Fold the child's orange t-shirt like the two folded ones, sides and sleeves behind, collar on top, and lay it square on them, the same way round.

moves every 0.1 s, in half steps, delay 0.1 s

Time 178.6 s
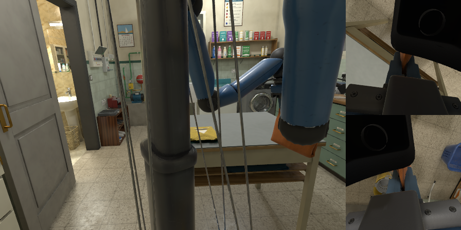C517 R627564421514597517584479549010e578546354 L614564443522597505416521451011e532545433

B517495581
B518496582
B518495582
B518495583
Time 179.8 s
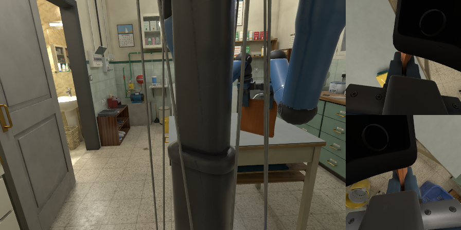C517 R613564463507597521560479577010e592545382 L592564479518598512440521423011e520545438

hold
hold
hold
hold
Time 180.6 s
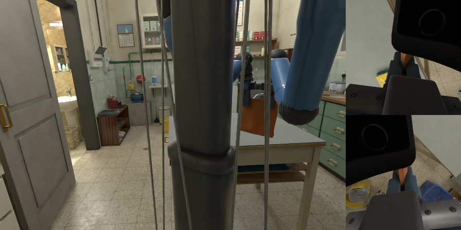C517 R613564462507597521560479577010e592546382 L593564478518597513440521423011e521545438

hold
hold
hold
hold
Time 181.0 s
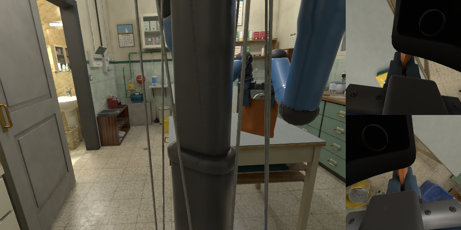C517 R614564462507597521560479577010e592546382 L593564478518598512440521423011e521545438

hold
hold
hold
hold
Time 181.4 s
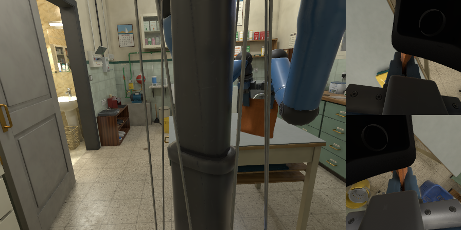C517 R613564462507597521560479577010e592546382 L593564478518597513440521423011e521545438

hold
hold
hold
hold
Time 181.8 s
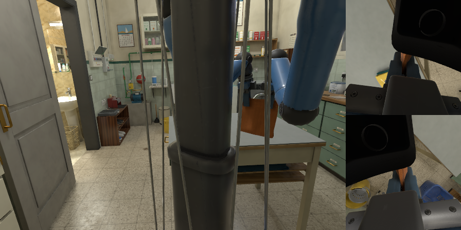C517 R614564462507597521560479577010e592546382 L593564478518597512440521423011e521545438

hold
hold
hold
hold
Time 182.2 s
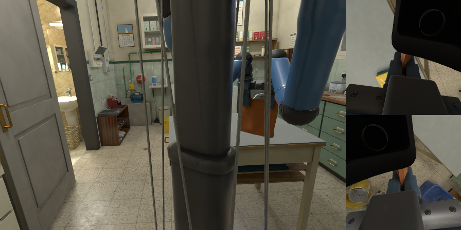C517 R614564462507597521560479577010e592546382 L593564478518597512440521423011e521545438

B501500505
B501500515
B500500528
B499500540
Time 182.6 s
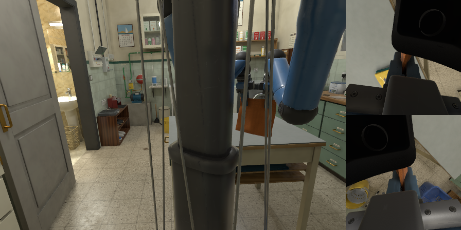C517 R610564466506597522556479580010e592546385 L589564481518598513444521420011e518545437

B500500551
B500500559
B500500565
B500500570
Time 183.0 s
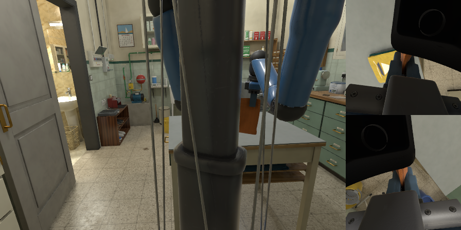C517 R593564478502597522541479589010e590546395 L569564489515597516459521411011e508545434

B500500573
B500500573
B500500571
B500500566
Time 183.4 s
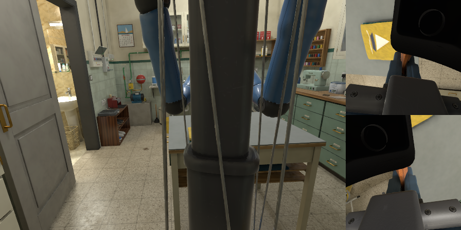C517 R568563489497597522520479596010e585546408 L543563494511597519480521404011e496545426

B500500559
B501500551
B500500541
B500500530
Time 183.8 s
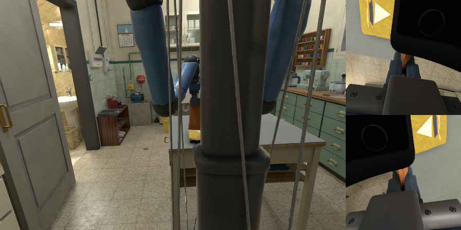C517 R550564494494597521504479598010e580545416 L524564495508597521496521402011e489545420

B500500518
B501499506
B506494500
B514486499
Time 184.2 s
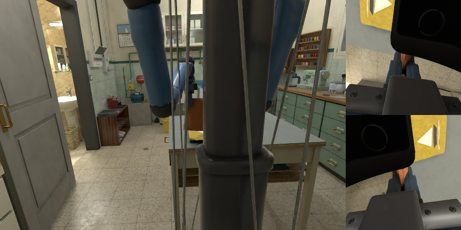C517 R547563495493597521501479598010e579546419 L521563495508597521499521402011e488545420

B522479500
B525477500
B489511497
B473525494
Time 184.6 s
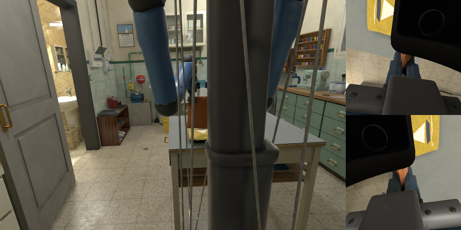C517 R552563503494598521501479598010e587545426 L526564503508597521499521402011e496545427

B470526492
hold
hold
hold
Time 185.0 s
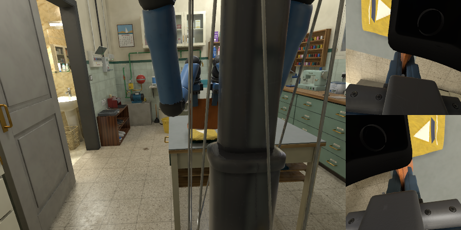C517 R554564496492597521502479598010e583546418 L528564496507598521498521402011e492546419

hold
R492496499 L492498497500498498500
hold
L514496497
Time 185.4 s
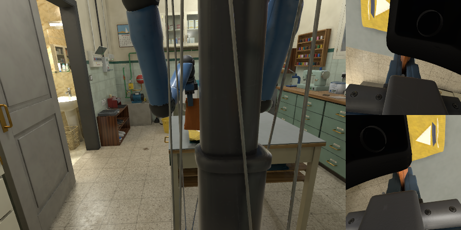C517 R547563495494597521503479598010e579545418 L521564495509597521497522402011e488545420

hold
hold
B500501500
hold
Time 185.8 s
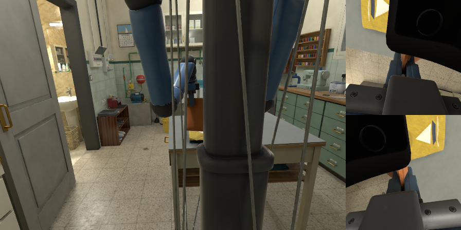C517 R549564495493597521503479598010e580545418 L523564496508597521497521402011e489545420

hold
hold
hold
hold
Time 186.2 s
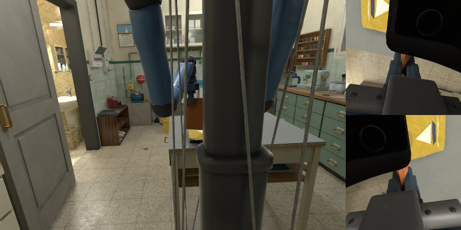C517 R549564495493597521503479598010e580545418 L523564496508597521497522402011e489545420

hold
hold
hold
hold
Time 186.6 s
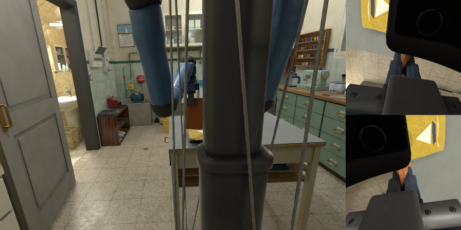C517 R549564495493597521503479598010e580545418 L523564496508597521497522402011e489545420

hold
hold
hold
hold
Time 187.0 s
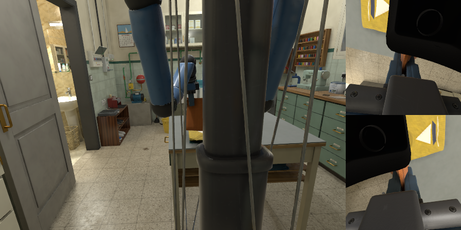C517 R549564495493597521503479598010e580545418 L523564496508597521497522402011e489545420

hold
hold
hold
hold
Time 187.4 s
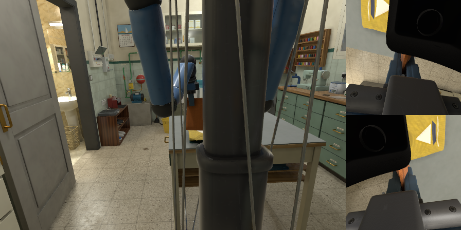C517 R549564495493597521503479598010e580545418 L523564496508597521497522402011e489545420

hold
hold
hold
hold
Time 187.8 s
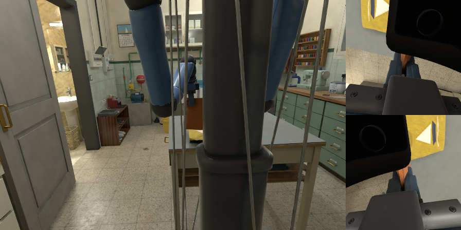C517 R549564495493597521503479598010e580545418 L523564496508597521497522402011e489545420

hold
hold
hold
hold
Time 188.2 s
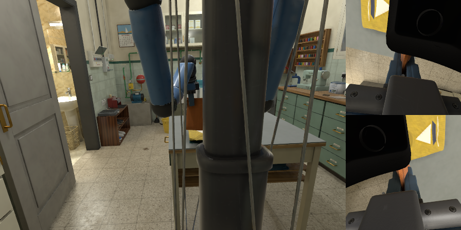C517 R549564495493597521503479598010e580545418 L523564496508597521497522402011e489545420

hold
hold
hold
hold
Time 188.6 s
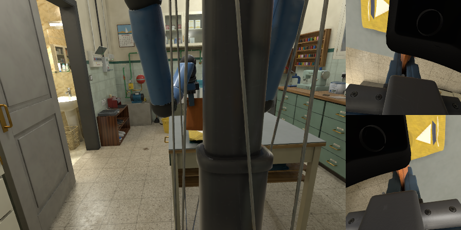C517 R549564495493597521503479598010e580545418 L523564496508597521497522402011e489545420

hold
hold
hold
hold
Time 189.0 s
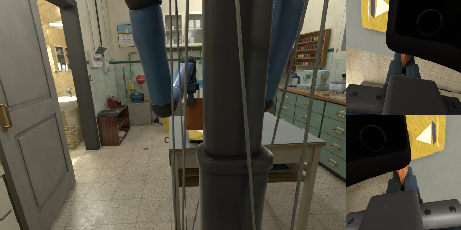C517 R549564495493597521503479598010e580545418 L523564496508597521497522402011e489545420

hold
R509502512 L509502512502498500500
R511506527504498500500 L511504527
R512508537 L512506537504498500500
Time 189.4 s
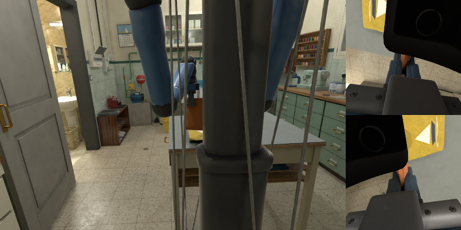C517 R549564498494597522502478598010e580545419 L523564498508597522498522403011e489545422

R514508543506498500500 L514506541506498500500
R516508547506498500500 L514508545506498502500
R516508551506498500500 L514508551506498502500
R515508555506498500500 L513508555506498500500
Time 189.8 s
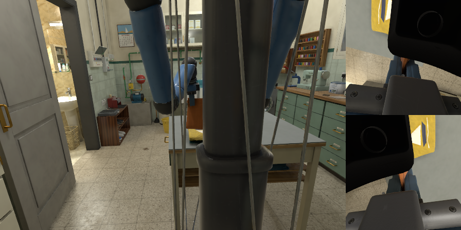C517 R551566508493596526501474597010e579544424 L525566508507596526498526403011e492543427

R515510557508498500500 L515508557508498500500
R515510559508498500500 L517510557508496500500
R517512561508498500500 L515510559508496500500
R517512561508498502500 L515508561508498500500
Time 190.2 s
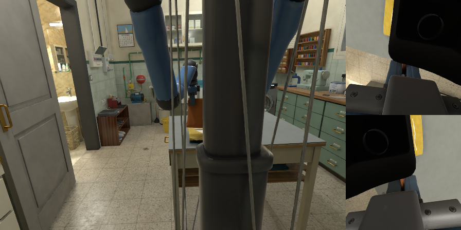C517 R552569520493595530500470595010e578542431 L527569520507595530500530405011e494541434

R517510561508498502500 L515510559508498500500
R517510561508496500500 L515510559508496500500
R515510559508496500500 L515508557508496500500
R515508555508498500500 L515508555508498500500
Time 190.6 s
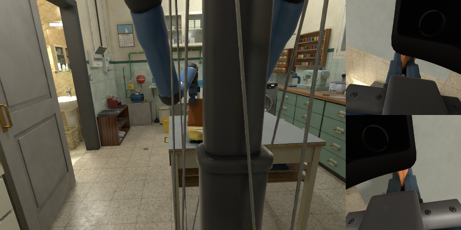C517 R555571535492593535498465593010e578538438 L529571534506593536502536407011e496537441

R516508553506498500500 L516508553506498500500
R516508551506498500500 L514506549506498500500
R514508545506498500500 L512506545506498500500
R512506539506498500500 L512506537506498500500
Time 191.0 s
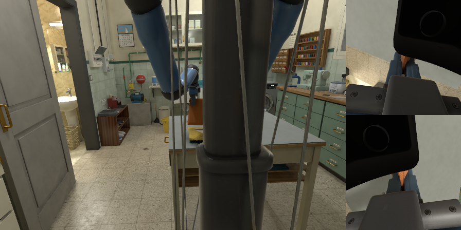C517 R556573544492592538497462592010e578535445 L530573543506592539503539408011e498533447

R512504533 L513504531
R509502518 L509500518
hold
R506500500502500500500
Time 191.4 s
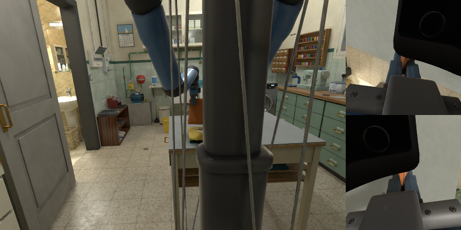C517 R557573548492591540497460592010e578533448 L531573547506591540503540408011e499531450

L506500500
L506500500502500502500
hold
hold
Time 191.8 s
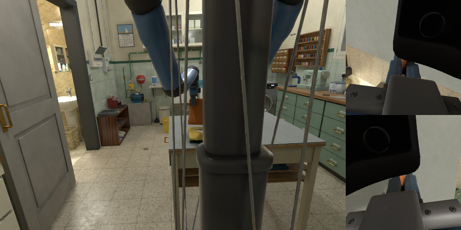C517 R557574548492591540497460591010e578533447 L531573547505591541503541409011e499531450

hold
hold
hold
hold
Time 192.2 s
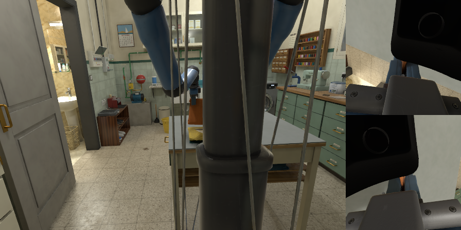C517 R557574548492591540497460591010e578533447 L531573547505591541503541409011e499531450

hold
hold
hold
R503502514502500502500 L503502514502498500500
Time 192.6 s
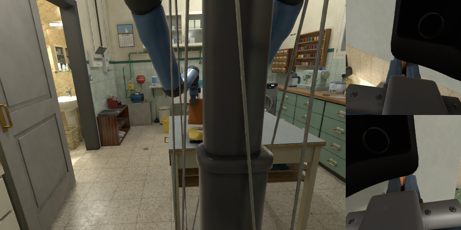C517 R557574548492591540497459591010e578533447 L531574547505591541503541409011e499531450

R503504526504500502500 L501504528504498500500
R503508530506500500500 L502506532506500500500
R505512526506500500500 L503510526506500500500
R505516516506500500500 L503516516506500500500
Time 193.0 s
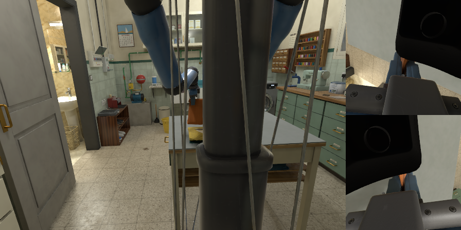C517 R556575554492590543497457590010e577531450 L530575553506590543503543410011e499529453

R506518508506500502500 L506518508506500500500
R506520498506500502500 L506518498506500502500
R506518490506500500500 L506516490506500502500
R505514478508500500500 L505514480508500500500
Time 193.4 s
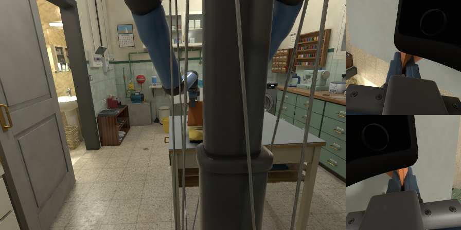C517 R556579554492588546498453588010e578533448 L530579553505588547502547412011e499531451

R505510470510500500500 L505510470510500500500
R506508462510500500500 L506508462510500500500
R506508460510500500500 L506506460510500500500
R506510460510500500500 L506508460510500500500
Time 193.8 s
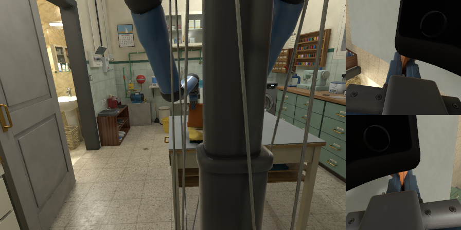C517 R556581546492585552498447585010e579539438 L530581545506585553502553415011e497537441

R506512460508500500500 L506510462510500500500
R506514462508500502500 L506514462510500500500
R506516464510500502500 L506518462510500502500
R506520464510500500500 L506520464510500502500
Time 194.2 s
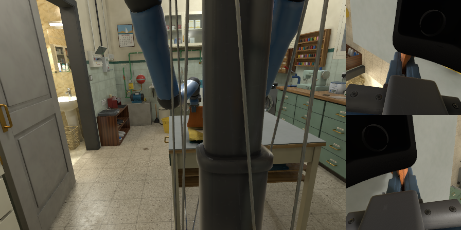C517 R556585537492581558498441581010e581543427 L530585536505581559502559419011e494542431

R506524464510500500500 L506522466510500500500
R506528466510500500500 L506528466510500500500
R506530466510500500500 L506530468510500500500
R504530468510500500500 L503530470510500500500
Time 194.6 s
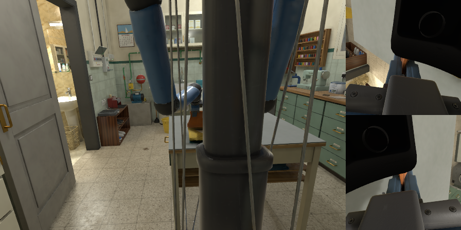C517 R556590530492577563498437577010e583546416 L530590530505577564502564423011e491545422

R503532472510500500500 L503530470510500500500
R505534474510500500500 L505532472510500500500
R505532474510500502500 L505532476508502500500
R505520484 L505520484506502500500
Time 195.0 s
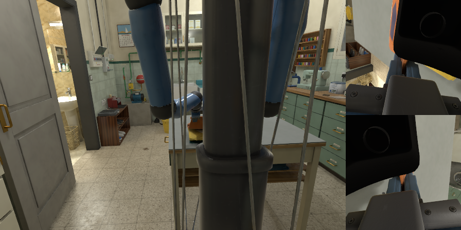C517 R556598524492572569499431572010e585547408 L530598524506572569501569428011e488546415

L506506494
hold
R506500498502500500500
hold
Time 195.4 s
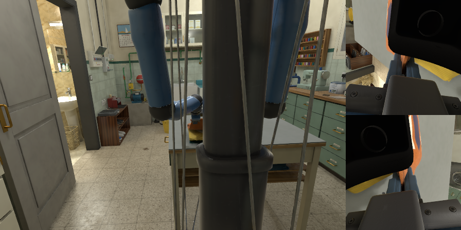C517 R556598524492572569499431572010e585547407 L530598523506572569501570428011e487547414

hold
hold
R506514492504500500500 L504512492504500502500
R505528484508500500500 L503526484508500502500
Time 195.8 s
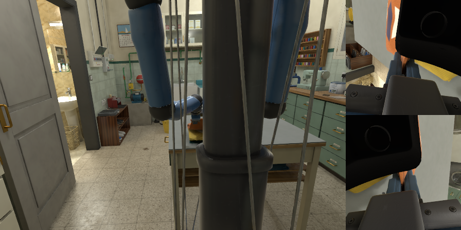C517 R556599523492571570498430571010e585547406 L530599523506571570501570429011e487547413

R505532480510500502500 L503532482510500500500
R505530482510500502500 L505530484510500500500
R503528486510500500500 L505528484510500500500
R503526488510500500500 L505524486510500500500
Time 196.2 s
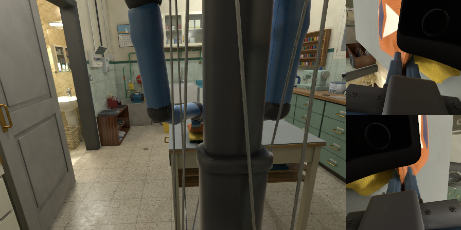C517 R556606520492566575499425566010e587548402 L530606519506566575501575434011e485547410

R505522488508500500500 L504522490508500500500
R506518490 L506516492506500500500
R506510496502500502500 L506508494
R504502500502500502500
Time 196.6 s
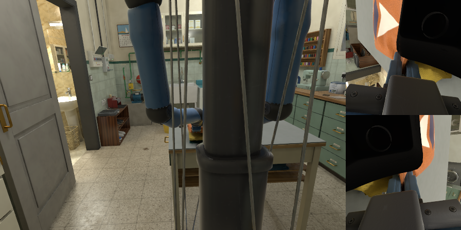C517 R556609518492563577499423563010e587548401 L530609518506563578501578437011e485547409

R504500500
hold
hold
hold
R504500498500502500500 L502500500502502502500
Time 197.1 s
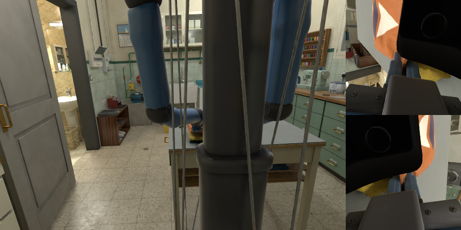C517 R556609518492563577499422563010e587548401 L530609517506563578501578437011e485547409

R502498496502504500500 L500500500502504502500
R500498494502506500500 L498500498500506500500
R498500494500506502500 L500498498500506500500
L502498500
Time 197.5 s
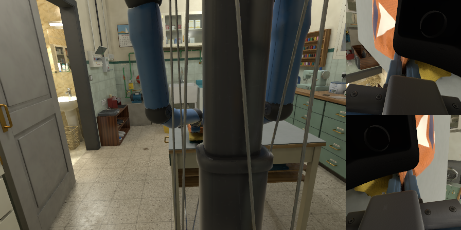C517 R555609517495563578501422563010e587548400 L529609517508563577499578437011e484548407

hold
hold
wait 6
R506496502500500500518 L504496502500500502517
R506494504 L506492504
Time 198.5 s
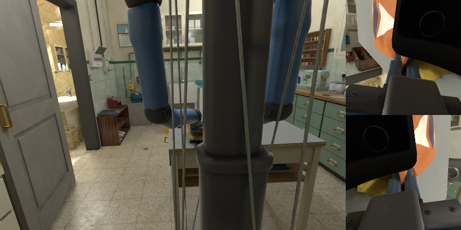C517 R555609517495563578501422563011e587548400 L528609517509563577498578437011e484548407

R506492506 L506490506
R506492506 L506492506
R504494504 L506494504
L506496502500500500500
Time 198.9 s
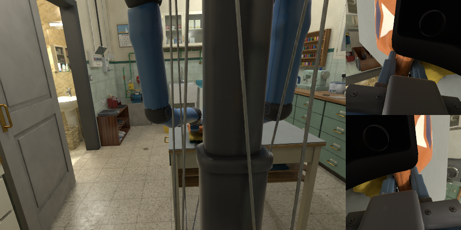C517 R555608518495563578501422563028e587548401 L529607518509563577498578437028e484547408

hold
hold
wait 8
R506496502494500502540 L504496502494500502540
R506490502488500501540 L506492502488500501540
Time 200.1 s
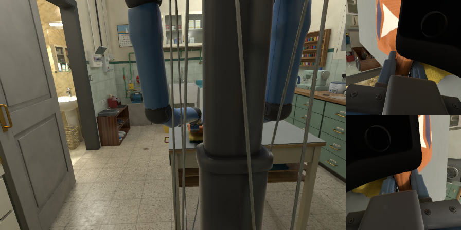C517 R555607518495564576502424564028e587548401 L528607519509564576498576436028e484547408

R506488500484500501540 L508488500484500501540
R506492496478500501540 L506488496478500501540
R506494494474500503529 L506492494474500501540
R506494492474500503500 L506494492474500503533
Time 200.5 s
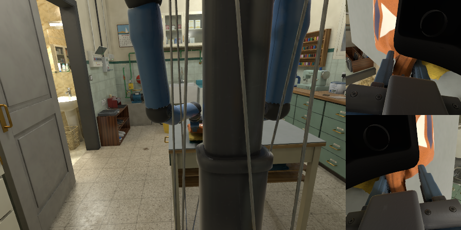C517 R555606517495574567502433574068e586548404 L528605518509574567498568426049e485547411

R504496490472500503500 L508496490474500503500
R505500486472500501500 L507500486472500503500
R505502486472500501500 L507502484470500501500
R507506484474500503500 L507504484472500501500
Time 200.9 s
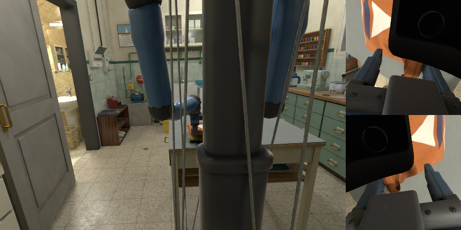C517 R555605514495587549502451587075e584547410 L529605515508587549498549413075e488546416

R506504490484500503500 L506504490484500501500
hold
R504500500498500500500
R504500500
